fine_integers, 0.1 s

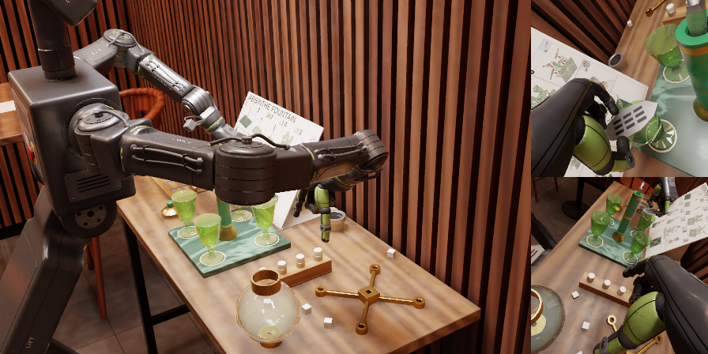R 395 -334 220, -26 2 -97, 5 100 0, 72, tips 15 -12 123, 15 106 123, 6 43 74, -10 40 66, -21 40 59. L 454 128 146, 0 0 -100, -70 72 0, 20, tips 16 -23 107, 18 -70 109, 6 -45 63, -10 -43 55, -22 -42 51. Base. Camera -186 -1270 858, 42 80 -43, 87 -49 -7
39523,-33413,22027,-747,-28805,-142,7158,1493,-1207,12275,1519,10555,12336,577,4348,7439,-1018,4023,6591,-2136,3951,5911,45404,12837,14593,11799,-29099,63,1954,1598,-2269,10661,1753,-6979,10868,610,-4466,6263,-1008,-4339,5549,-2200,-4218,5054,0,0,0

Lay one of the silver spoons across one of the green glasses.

39521,-33428,22023,-749,-28805,-131,7161,1502,-1140,12318,1595,10508,12381,576,4299,7509,-1026,4022,6570,-2104,3955,5915,45455,12654,13462,11794,-29095,52,454,1585,-2839,10383,1800,-6125,10495,610,-4468,6255,-1022,-4366,5534,-2161,-4218,5048,-17,-8,0
